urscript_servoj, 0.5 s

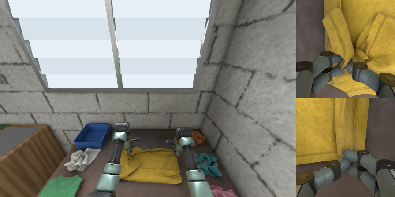R joints 27 -5 82 -2 -98 1, 593 -192 40, 17 5 -98, 98 0 17, 0, tips 0 -2 141, 12 5 144, -12 5 144. L joints 31 -12 78 -6 -104 5, 584 124 61, 8 -10 -99, -100 -1 -8, 0, tips 0 5 141, 12 -7 144, -12 -8 145. Torso joints 762. Base. Head 0 28. Camera 145 0 712, 88 0 -47, 0 -100 0
servoj([0.4682, -0.0833, 1.4271, -0.0268, -1.7170, 0.0228]) # right
rq_move(255) # right
set_thumb([0.000, -0.002, 0.141]) # right
set_index([0.012, 0.005, 0.144]) # right
set_middle([-0.012, 0.005, 0.144]) # right
servoj([0.5402, -0.2177, 1.3637, -0.0966, -1.8210, 0.0794]) # left
rq_move(255) # left
set_thumb([0.000, 0.005, 0.141]) # left
set_index([0.012, -0.007, 0.144]) # left
set_middle([-0.012, -0.008, 0.145]) # left
set_torso([0.762])
set_base([0.000, 0.000, 0.0000])
set_head([0.0009, 0.4872])

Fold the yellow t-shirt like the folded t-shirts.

servoj([0.5535, -0.0742, 1.2916, -0.0154, -1.6646, 0.0289]) # right
set_thumb([0.000, 0.018, 0.128]) # right
set_index([0.012, -0.014, 0.134]) # right
set_middle([-0.012, -0.014, 0.134]) # right
servoj([0.5418, -0.2178, 1.3599, -0.0965, -1.8198, 0.0801]) # left
set_thumb([0.000, -0.015, 0.129]) # left
set_index([0.012, 0.012, 0.134]) # left
set_middle([-0.012, 0.012, 0.134]) # left
set_base([-0.026, -0.001, -0.0013])
set_head([0.0006, 0.4896])
